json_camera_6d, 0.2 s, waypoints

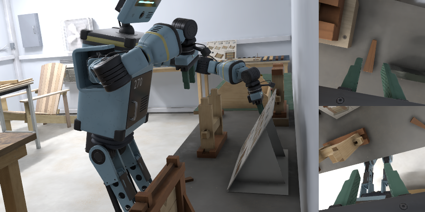R 113 -87 1368, 13 87 47, -43 47 -77, 44. L 516 44 1825, 32 94 12, -33 23 -91, 34. Base. Camera 561, -9 -97 -22
{"right": {"position": [0.113, -0.087, 1.368], "rotation": [0.892, 0.104, -0.440, -0.434, 0.474, -0.766], "gripper": 0.044}, "left": {"position": [0.516, 0.044, 1.825], "rotation": [0.886, -0.255, -0.388, -0.333, 0.234, -0.913], "gripper": 0.034}, "base": [0.000, 0.000, 0.000]}

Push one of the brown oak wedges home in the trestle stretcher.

{"right": {"position": [0.113, -0.088, 1.369], "rotation": [0.892, 0.104, -0.440, -0.433, 0.474, -0.767], "gripper": 0.044}, "left": {"position": [0.515, 0.044, 1.825], "rotation": [0.885, -0.255, -0.390, -0.336, 0.233, -0.913], "gripper": 0.034}, "base": [0.000, 0.000, 0.000]}
